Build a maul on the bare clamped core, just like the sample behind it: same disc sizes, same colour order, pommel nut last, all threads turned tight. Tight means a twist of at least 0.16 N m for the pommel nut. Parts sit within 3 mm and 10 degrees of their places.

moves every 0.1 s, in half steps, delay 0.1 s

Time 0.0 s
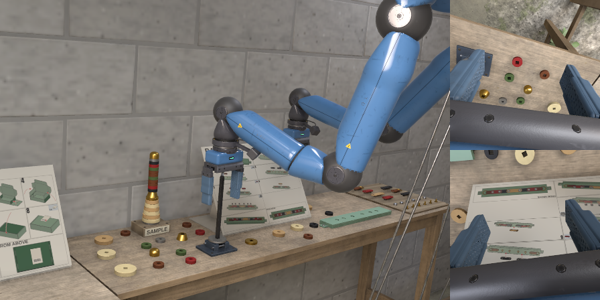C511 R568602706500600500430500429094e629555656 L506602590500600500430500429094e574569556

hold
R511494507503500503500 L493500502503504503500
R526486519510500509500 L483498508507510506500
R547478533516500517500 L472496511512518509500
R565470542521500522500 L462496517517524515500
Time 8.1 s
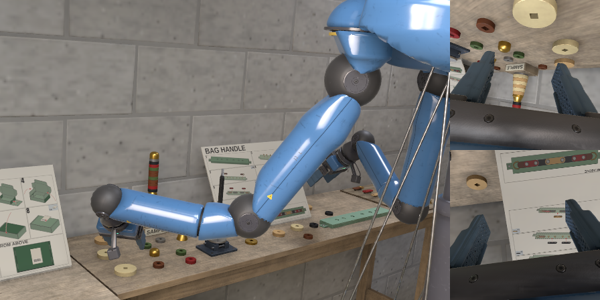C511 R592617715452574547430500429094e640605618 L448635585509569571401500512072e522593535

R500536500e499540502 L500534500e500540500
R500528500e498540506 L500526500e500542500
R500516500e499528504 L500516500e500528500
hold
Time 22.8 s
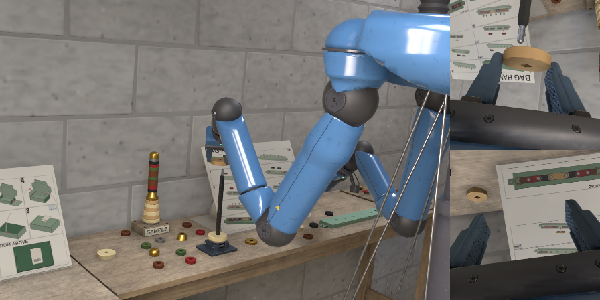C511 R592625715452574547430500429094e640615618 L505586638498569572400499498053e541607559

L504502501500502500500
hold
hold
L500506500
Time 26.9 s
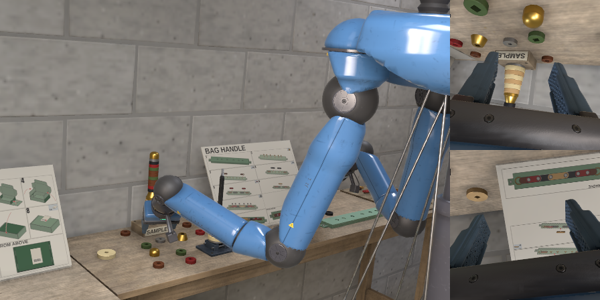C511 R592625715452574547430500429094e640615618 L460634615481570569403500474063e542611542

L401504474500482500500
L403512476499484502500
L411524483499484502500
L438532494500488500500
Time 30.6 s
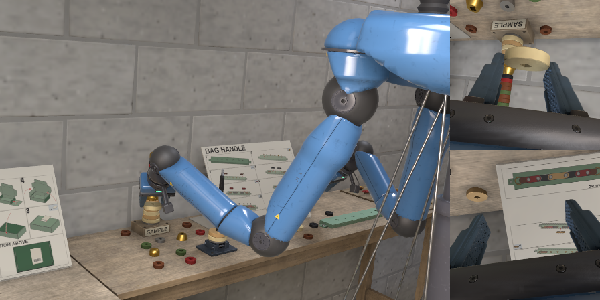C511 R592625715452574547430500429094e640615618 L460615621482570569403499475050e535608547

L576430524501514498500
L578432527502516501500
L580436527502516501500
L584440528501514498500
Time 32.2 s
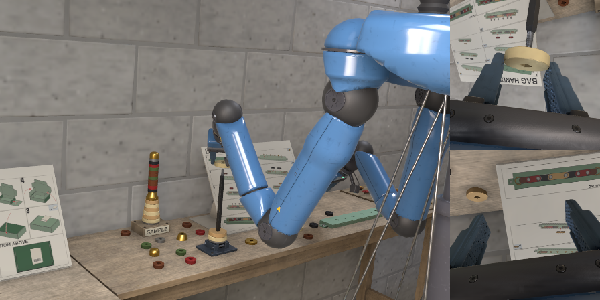C511 R592625715452574547430500429094e640615618 L507587639501570572400500501050e542607558

L500516500
L500520500
L500528500
L500536500
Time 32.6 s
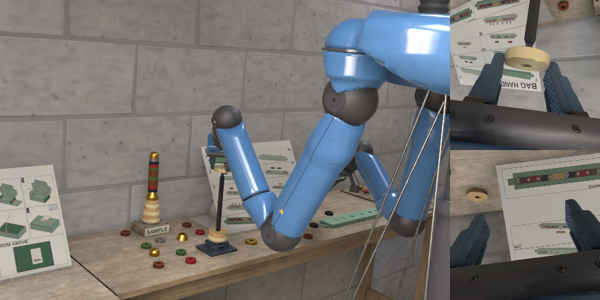C511 R592625715452574547430500429094e640615618 L507591639501570572400500501050e543608557

L501550498
L501566498
L500580500
L500590500
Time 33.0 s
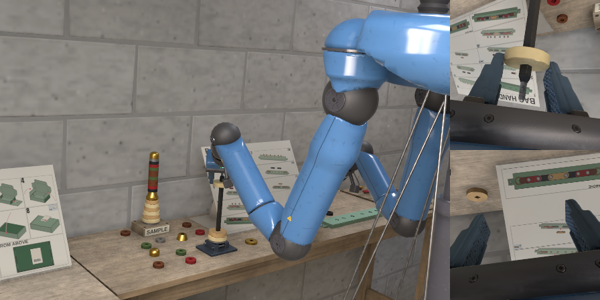C511 R592625715452574547430500429094e640615618 L507604639501570572400500501050e548611551

L501594498
L501596498
L501596498
L501590498
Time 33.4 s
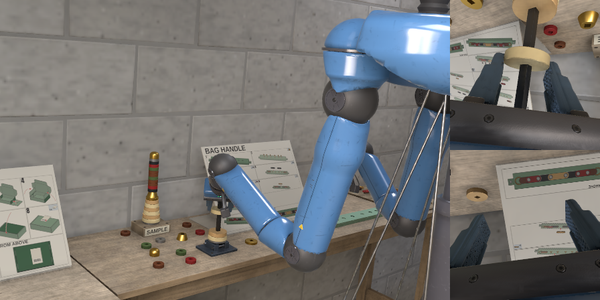C511 R592625715452574547430500429094e640615618 L507625639501570572400500501050e556614543

L501562498
L500530500500500500513
L500510500
hold
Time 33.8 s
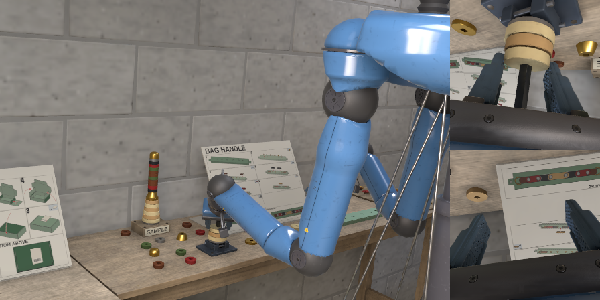C511 R592625715452574547430500429094e640615618 L507637639501569572400500501050e559615540

hold
hold
hold
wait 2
R505502520500494500467 L496488476
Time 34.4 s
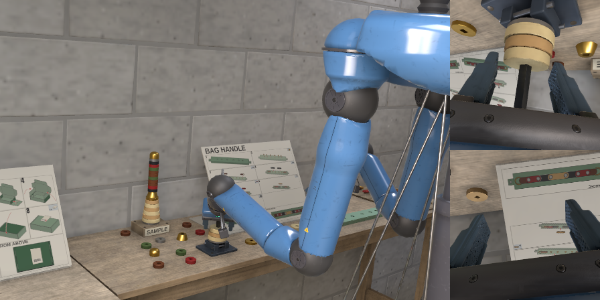C511 R592625715452574547430500429094e640615618 L506637639501570572400500501063e559615540

R511506544500488500500 L488476451500498500500
R516510566500482500500 L466472433500492500500
R518514579500476500500 L441472426499488502500
R519516586500474500500 L424476426500484500500
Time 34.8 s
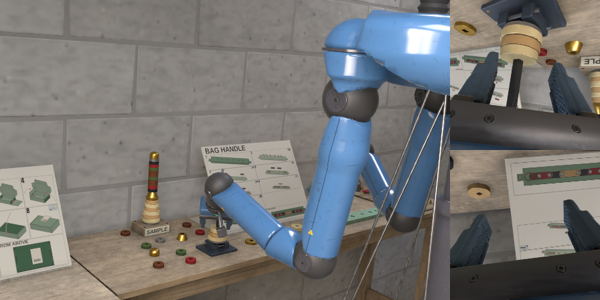C511 R594627726447574541438500421076e639612632 L501632627498569572400500497063e561615536

R517516585500474500500 L416480428500482500500
R513520584501476498500 L411480431498482499500
R505528582501478498500 L412482433498482499500
R491540574500482500500 L420484442500482500500
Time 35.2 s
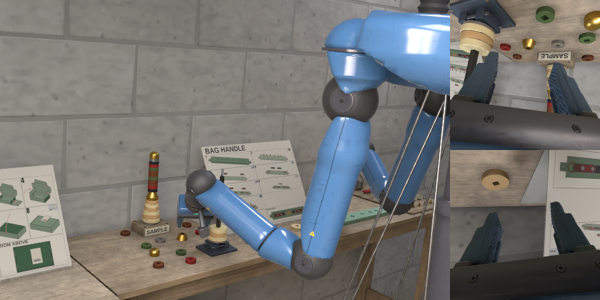C511 R597630743441574531453500412061e639606648 L485628613490570571401500486063e557615536

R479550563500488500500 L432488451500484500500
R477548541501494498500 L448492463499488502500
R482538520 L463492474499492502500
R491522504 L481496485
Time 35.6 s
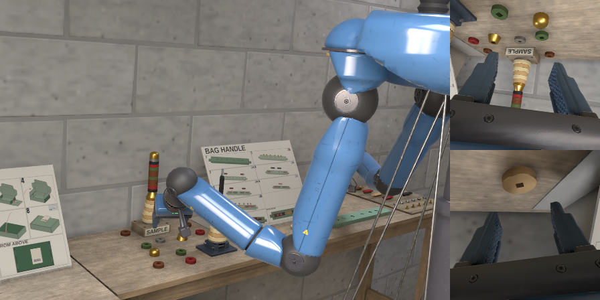C511 R594640757438575524463499407061e638597663 L471625602482569570403500475063e551614536

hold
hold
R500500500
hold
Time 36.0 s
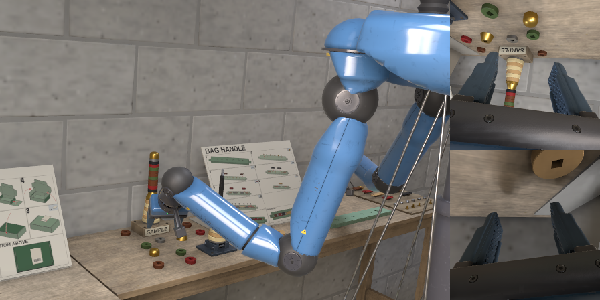C511 R592643757438575525462500407061e637596663 L468625600481569569404500473063e550614536

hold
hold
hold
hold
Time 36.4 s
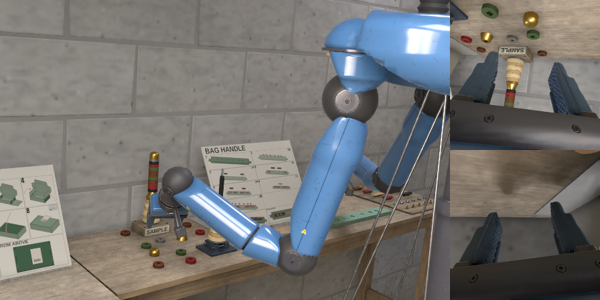C511 R592643757439575525462500407061e637596663 L468625600481569569404500473063e550614536

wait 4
R513492483
R527484462500498500500
R538476442500496500500
R542472426500496500500
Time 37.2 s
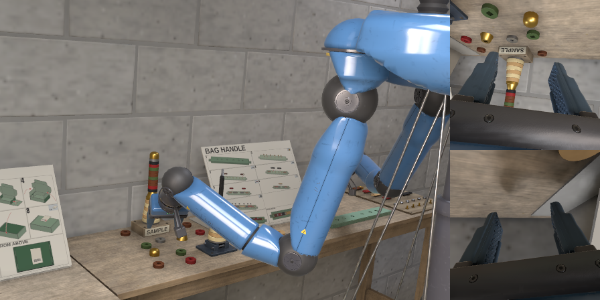C511 R595642753439575525463500407061e639599659 L468625600481570569404500473063e550614536

R534484418500496500500
R519500420499494502500
R503520449
R492534481
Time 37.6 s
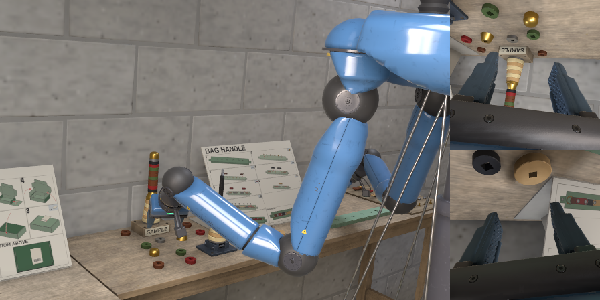C511 R603638737438575523466500406061e642608644 L468625600481569569404500473063e550614536

R492526498
hold
hold
hold
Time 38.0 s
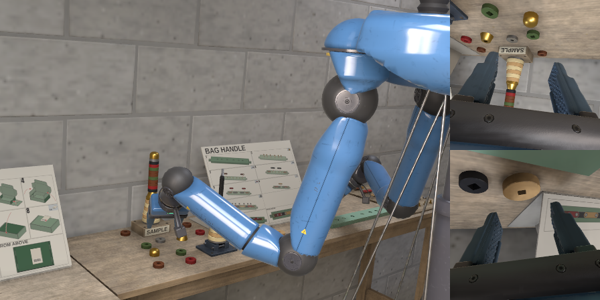C511 R602643734437575522466500406061e642609642 L468625600481570569404500473063e550614536

hold
hold
hold
R498498501
hold
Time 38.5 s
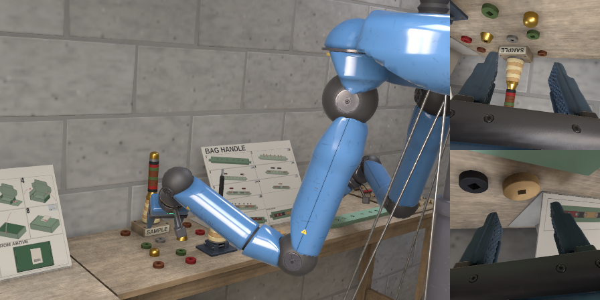C511 R602643734437575522466500406061e642609642 L468625600481569569404500473063e550614536

hold
hold
R496518501
R491536504
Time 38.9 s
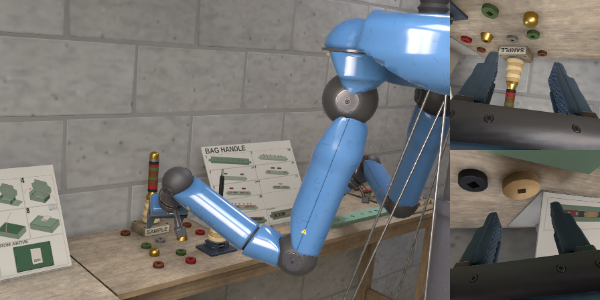C511 R601643735437574522466500406061e642609642 L468625600481569569404500473063e550614536

R489538503
R491530504
R493520502
R496510501
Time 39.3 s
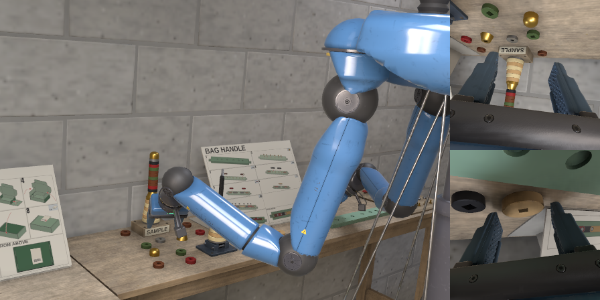C511 R599651735437575522466500406061e641609642 L468625600481569569404500473063e550614536

R498504499
hold
hold
R501500498500500500481
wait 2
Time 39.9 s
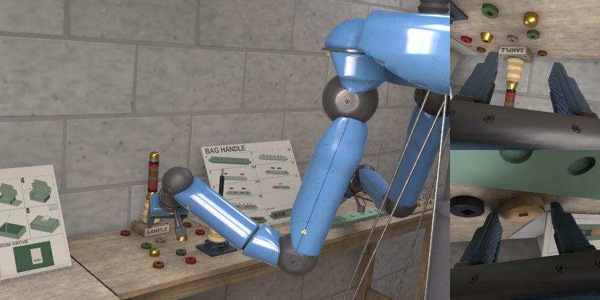C511 R599652735437575522466500406061e641609642 L468625600481569569404500473063e550614536

hold
hold
hold
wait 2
R494478490
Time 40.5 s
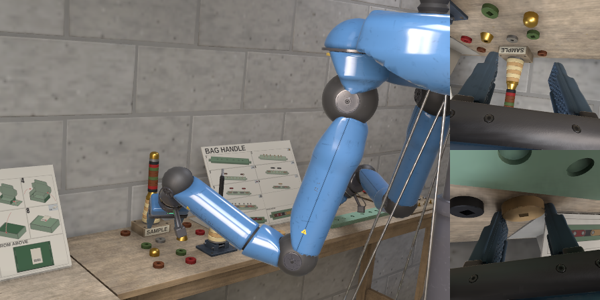C511 R599652735437575522466500406047e641609642 L468625600481569569404500473063e550614536

R485456477500502500500
R470444459500506500500
R458438441500506500500
R450440431500506500500
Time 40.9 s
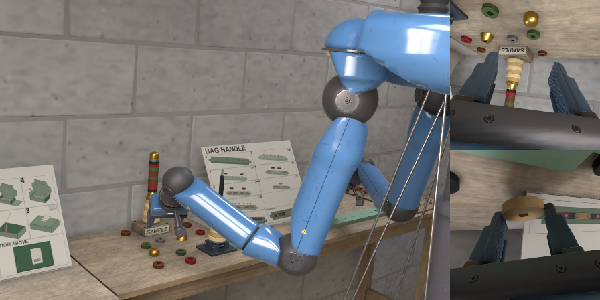C511 R594642728438575524463500407047e640610637 L468625600481570569404500473063e550614536

R446444430499508502500
R444448431499508502500
R441448433500508500500
R439450432500508500500
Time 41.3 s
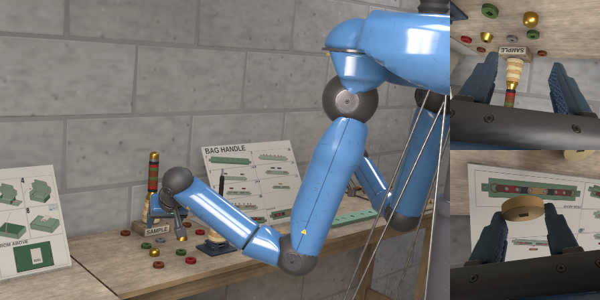C511 R582630713440575528458500409047e639614626 L468625600481569569404500473063e550614536

R437452432499508502500
R437452434499508502500
R436452436500508500500
R434452437500510500500
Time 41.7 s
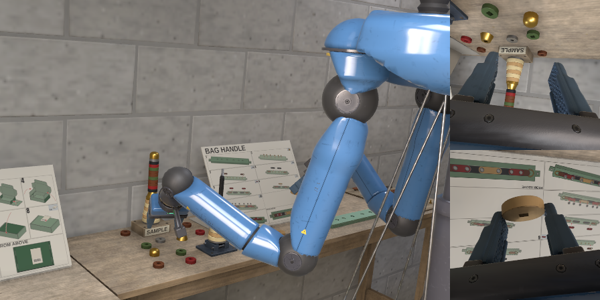C511 R569619698442575532452500413047e637615619 L468625600481569569404500473063e550614536

R434454437499510502500
R434454435499508502500
R434452435498508499500
R434452437498510499500
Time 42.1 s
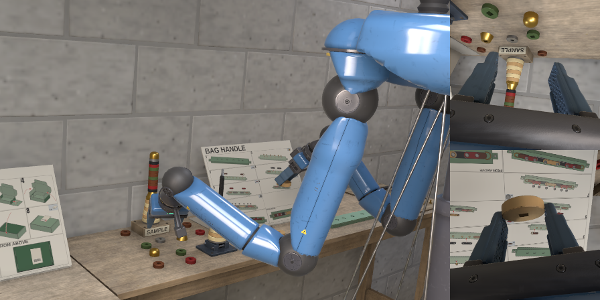C511 R554609684444574537445500416047e633614618 L468625600481569569404500473063e550614536

R434454437500510500500
R434454435500508500500
R435454433499508502500
R434458435499508502500
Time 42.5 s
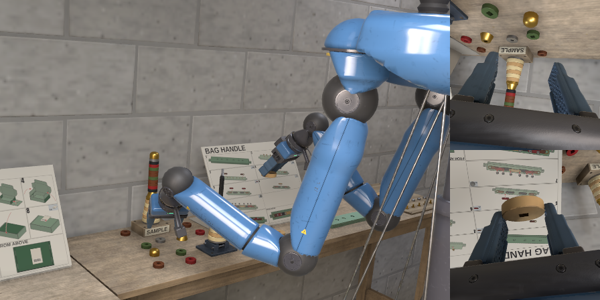C511 R540599669447575541439500421047e622612619 L468625600481570569404500473063e550614536

R433460435500510500500
R431462434500510500500
R429464434500508500500
R429470434498508499500
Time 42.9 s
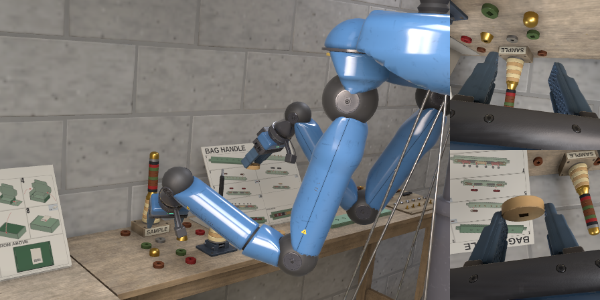C511 R525590654451575545433500426047e607608617 L468625600481570569404500473063e550614536

R428474435498510499500
R432480445500508500500
R441490456500506500500
R458500472499504502500
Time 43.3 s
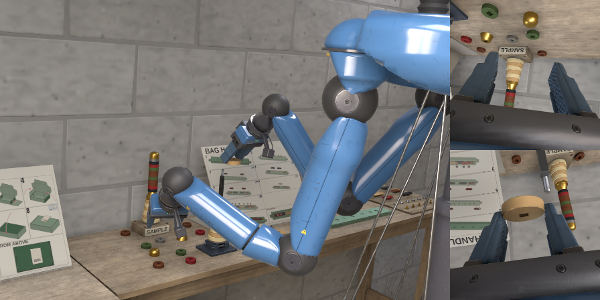C511 R510585641454575548428500430047e593600611 L468625600481569569404500473063e550614536

R473508487499502502500
R488506497
R498502499
hold
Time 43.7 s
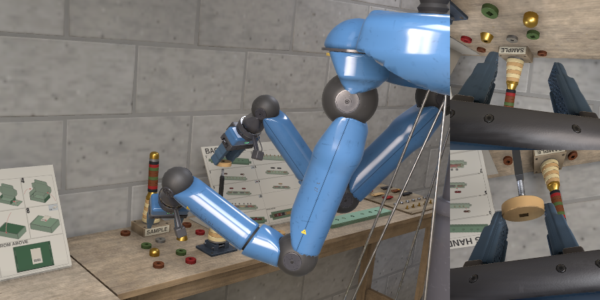C511 R505586638455575548427500432047e589598609 L468625600481569569404500473063e550614536

hold
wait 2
R498506499
R499516498
R501520498
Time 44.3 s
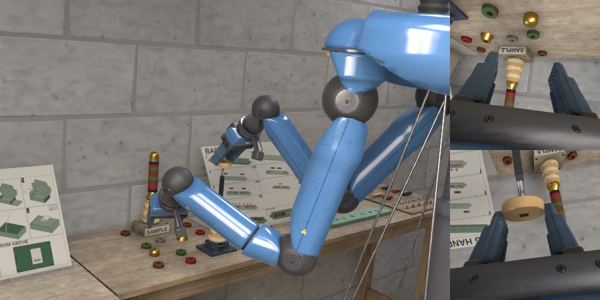C511 R505587638454575548427499432047e589598609 L468625600481569569404500473063e550614536

R501522498
R500528500
R500536500
R500548500
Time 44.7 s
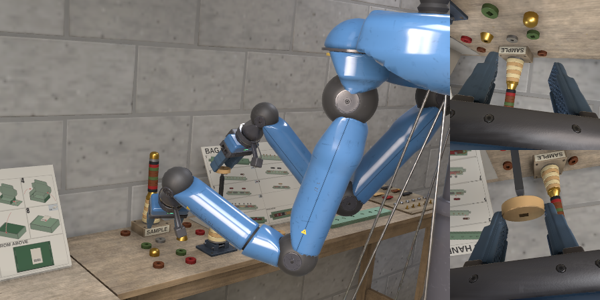C511 R504593638455575548427500432047e592600608 L468625600481569569404500473063e550614536

R500560500
R500576500
R500584500
R498588499
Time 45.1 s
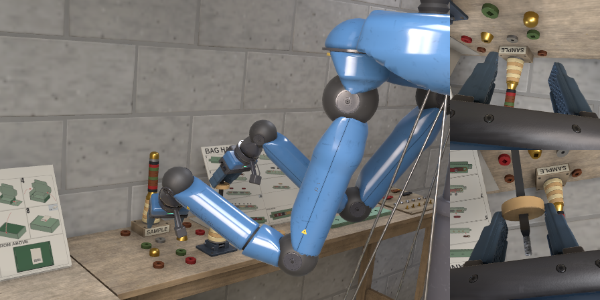C511 R505606638455575548427500432047e599604608 L468625600481569569404500473063e550614536

R498586499
R498586499
R498584499
R498560499
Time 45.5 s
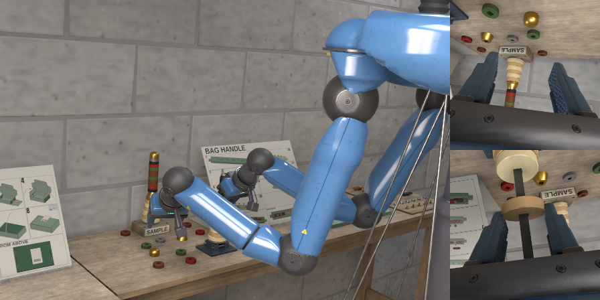C511 R505625638455575548427500432047e606608608 L468624600481569569404499473063e550614536

R500532500500500500513
R500512500
hold
hold
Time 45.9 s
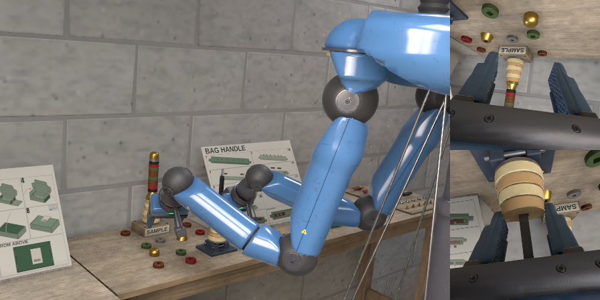C511 R505634638455575549427500432047e609609608 L468625600481569569404500473063e550614536

hold
R500498500
hold
hold
R520490489500498500500
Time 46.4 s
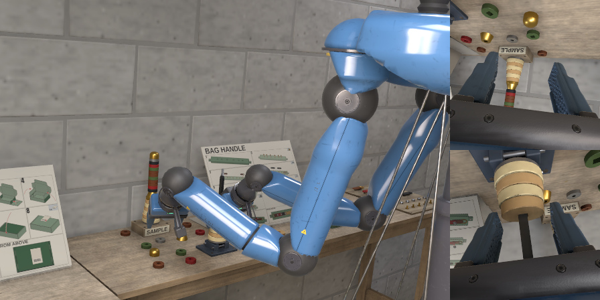C511 R504634638455575548427500432060e609609608 L468625600481569569404500473063e550614536

R542482482500496500500
R570484494502492501500
R590488513501488502500 L502498501
R595496533501486502500
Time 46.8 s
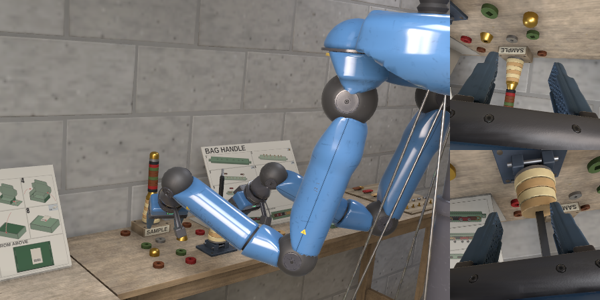C511 R516631636452574547430500428060e617612608 L468625600481569569404500473063e550614536

R588502550504486501500
R581504561504488501500
R578502566501488502500
R574502571501490502500
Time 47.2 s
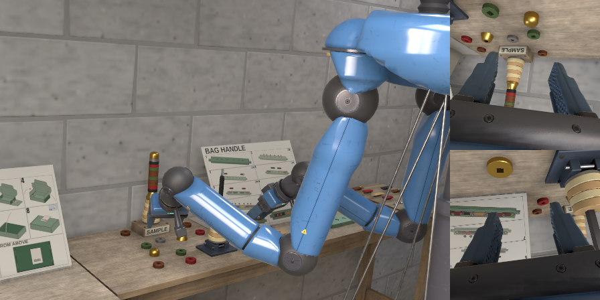C511 R535631648446573542438500421060e638615608 L468625600481569569404500473063e550614536

R574504573502490501500
R571506575502490501500
R571506575502490501500
R571508575502490501500
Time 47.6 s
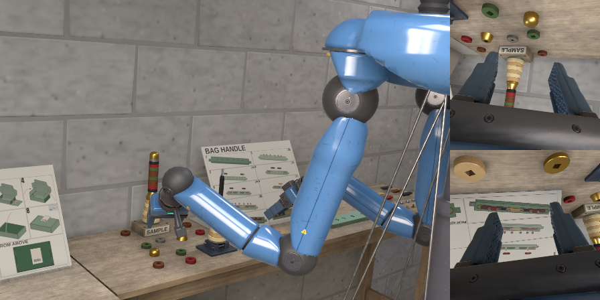C511 R551632664442572538445499417060e649615604 L468624600481569569404500473063e550614536

R569510574501488502500
R569510574501488502500
R569512576504490501500
R566520578504490501500
